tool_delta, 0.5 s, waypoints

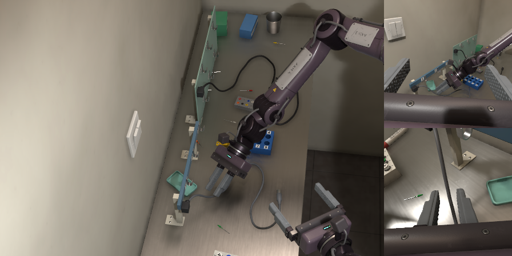R -39 1500 989, -57 53 -63, -67 15 73, 24. L 152 1162 732, -46 7 89, 89 9 45, 110. Camera 2381, -5 77 63, 100 7 0

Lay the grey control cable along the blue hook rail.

R499500526500500501497 L500501500500500500500
